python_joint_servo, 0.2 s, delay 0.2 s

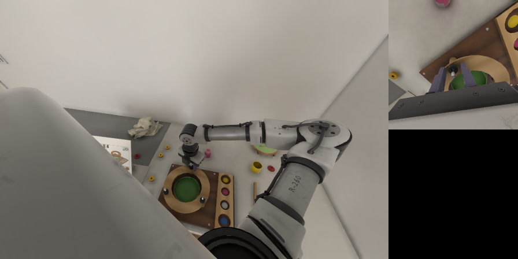R joints 15 104 -102 128 94 -72 108, 501 274 79, 1 0 -100, 5 -100 0, 36. Torso joints 651. Base. Camera 236 51 648, 58 45 -68, 61 -79 0
arm.servo_j([0.263, 1.821, -1.783, 2.235, 1.634, -1.259, 1.881])
arm.gripper.move(0.036)
torso.move(0.651)
base.move(0.000, 0.000, 0.000)

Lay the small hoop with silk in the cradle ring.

arm.servo_j([0.288, 1.861, -1.707, 2.238, 1.712, -1.294, 1.839])
arm.gripper.move(0.039)
